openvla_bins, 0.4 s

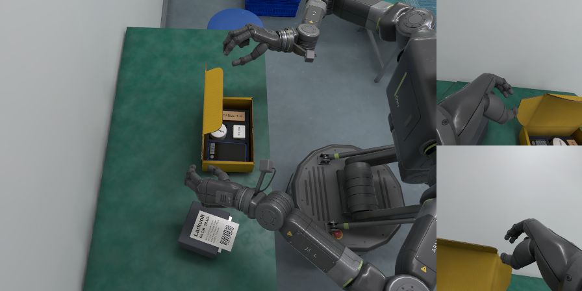R 38 -246 988, -82 54 20, -52 -56 -64, 31, tips 15 24 125, 24 69 126, 6 70 125, -10 40 66, -21 39 59. L -41 63 918, -36 -40 85, 93 -11 34, 31, tips 15 -24 124, 24 -69 125, 6 -70 125, -10 -40 66, -21 -39 60. Base. Camera 1818, 3 -44 -90

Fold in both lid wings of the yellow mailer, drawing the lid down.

98 105 169 88 177 78 81 128 128 128 128 128 128 128 128 128 128 128 128 128 128 128 127 128 128 128 128 128 81 128 128 128 128 128 128 128 128 128 128 128 128 128 128 128 128 128 128
